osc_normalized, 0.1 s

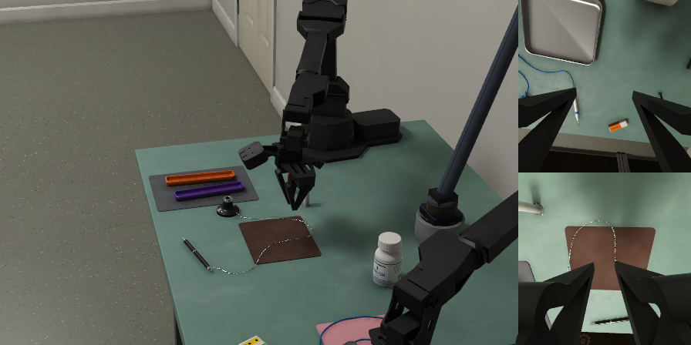R 300 -90 883, 4 -3 -100, 1 100 -3, 24. L 398 597 950, -2 1 -100, -2 100 1, 66. Camera 855 1336 1782, -28 -83 -48, -95 32 0

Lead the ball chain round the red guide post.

[0.001, 0.033, -0.083, 0.006, -0.002, 0.007, 0.26, 0.000, 0.000, 0.000, 0.000, 0.000, 0.000, -1.00]
